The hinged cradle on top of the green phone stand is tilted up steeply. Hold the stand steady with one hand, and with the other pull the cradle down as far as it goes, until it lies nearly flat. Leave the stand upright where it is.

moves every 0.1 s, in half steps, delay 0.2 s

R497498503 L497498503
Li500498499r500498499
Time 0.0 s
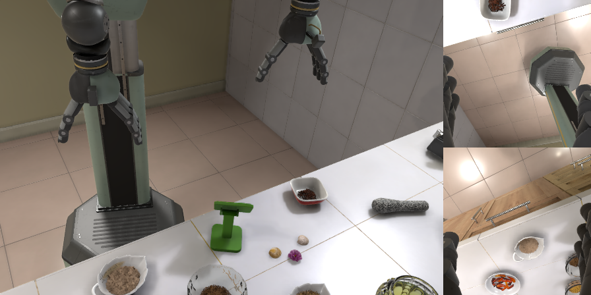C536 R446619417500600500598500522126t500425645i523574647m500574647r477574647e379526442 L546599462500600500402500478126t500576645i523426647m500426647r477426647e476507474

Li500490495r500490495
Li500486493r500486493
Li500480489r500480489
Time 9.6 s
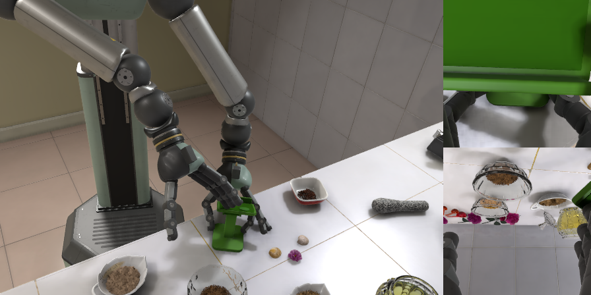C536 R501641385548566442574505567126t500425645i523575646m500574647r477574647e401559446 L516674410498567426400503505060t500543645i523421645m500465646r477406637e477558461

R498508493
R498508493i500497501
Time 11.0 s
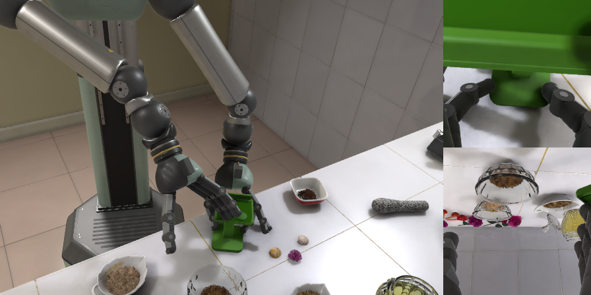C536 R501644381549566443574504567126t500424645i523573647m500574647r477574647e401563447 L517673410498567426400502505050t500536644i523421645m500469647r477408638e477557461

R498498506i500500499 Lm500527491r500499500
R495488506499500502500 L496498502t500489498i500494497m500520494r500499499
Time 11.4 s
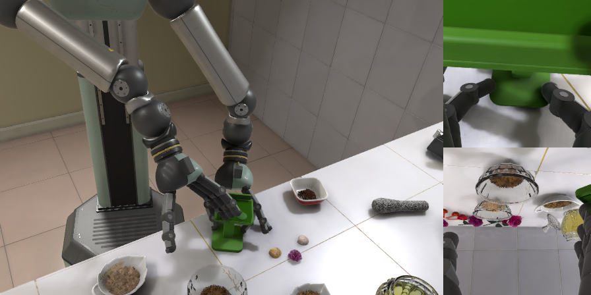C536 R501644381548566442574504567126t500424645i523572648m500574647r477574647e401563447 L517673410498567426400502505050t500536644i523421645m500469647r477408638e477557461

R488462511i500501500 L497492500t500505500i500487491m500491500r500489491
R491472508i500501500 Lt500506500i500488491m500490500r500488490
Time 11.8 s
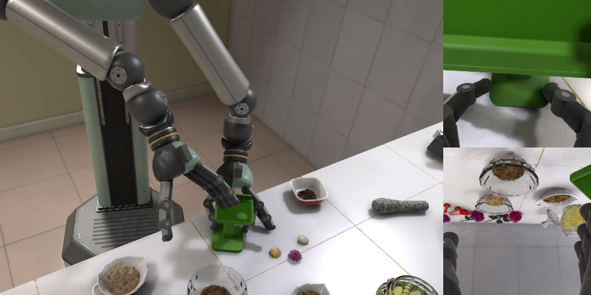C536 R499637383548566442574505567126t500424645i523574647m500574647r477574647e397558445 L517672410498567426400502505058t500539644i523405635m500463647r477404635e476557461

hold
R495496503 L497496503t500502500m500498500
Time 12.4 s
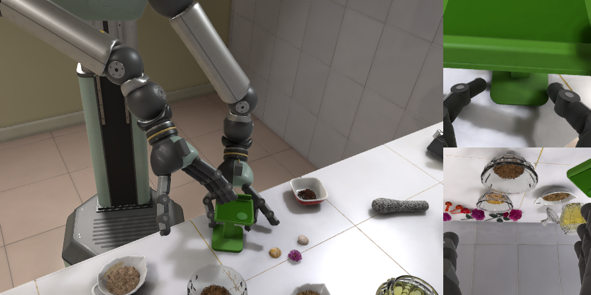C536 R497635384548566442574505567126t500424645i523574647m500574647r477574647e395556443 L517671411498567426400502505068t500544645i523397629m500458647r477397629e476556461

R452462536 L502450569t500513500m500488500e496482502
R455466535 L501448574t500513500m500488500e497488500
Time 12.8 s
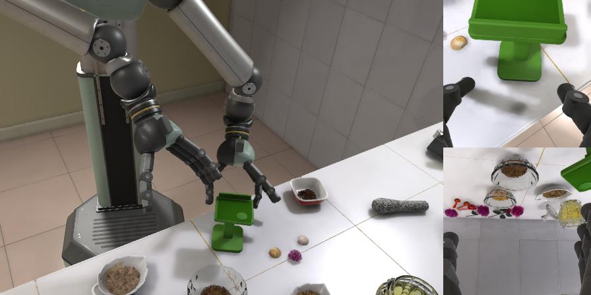C536 R488627391548566442574505567126t500424645i523574647m500574647r477574647e385548440 L517662423498567426400502505094t500556645i523397629m500444647r477397629e474552461

R487492510 L501484524t500512501m500488500
R495496503 L499494510t500511500m500491500
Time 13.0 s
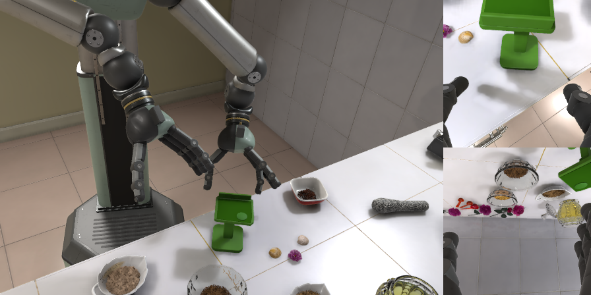C536 R485625394548566442574505567126t500424645i523574647m500574647r477574647e381545439 L517657429498567426400502505108t500563645i523397629m500437647r477397629e473551461

Lt500507500
Lt500504499
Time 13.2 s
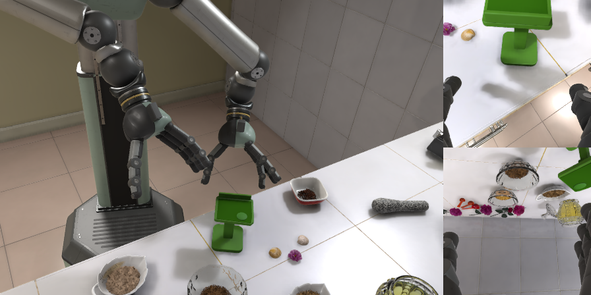C536 R484624394548566442574505567126t500424645i523574647m500574647r477574647e379544438 L517656431498567426400502505123t500570646i523397629m500429647r477397629e474552461

hold
hold
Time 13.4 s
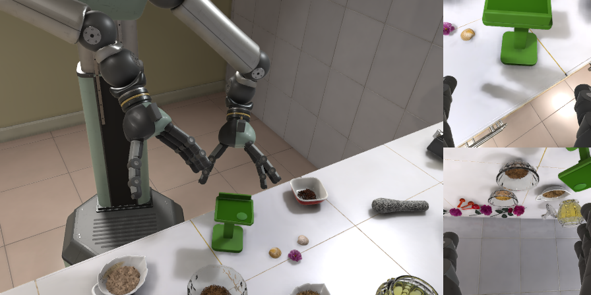C536 R484624394548566442574505567126t500424645i523574647m500574647r477574647e379544438 L517656431498567426400502505126t500575645i523397629m500426647r477397629e474552461

hold
R497498503
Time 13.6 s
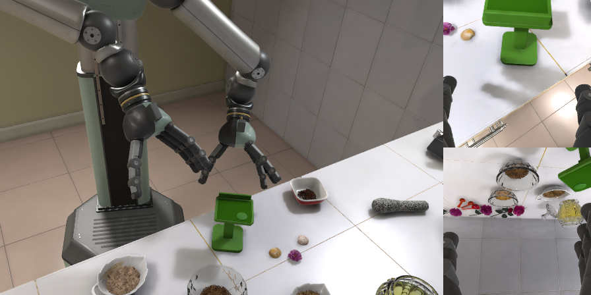C536 R484624394548566442574505567126t500424645i523574647m500574647r477574647e379544438 L517656431498567426400502505126t500575645i523397629m500426647r477397629e474552461

hold
hold
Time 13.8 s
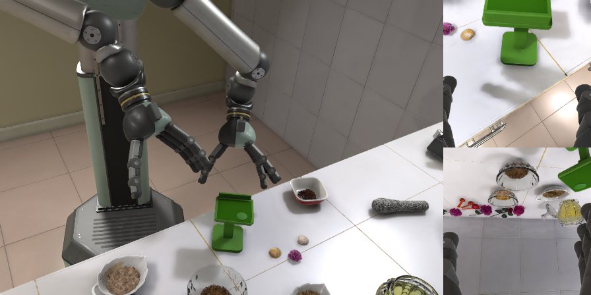C536 R484624394548566442574505567126t500424645i523574647m500574647r477574647e379544438 L517656431498567426400502505126t500575645i523397629m500426647r477397629e474552461

hold
R497498503
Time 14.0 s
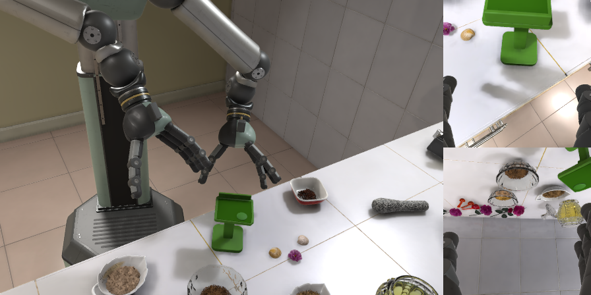C536 R484624395548566442574505567126t500424645i523574647m500574647r477574647e379544438 L517656431498567426400502505126t500575645i523397629m500426647r477397629e474552461

hold
hold
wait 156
done
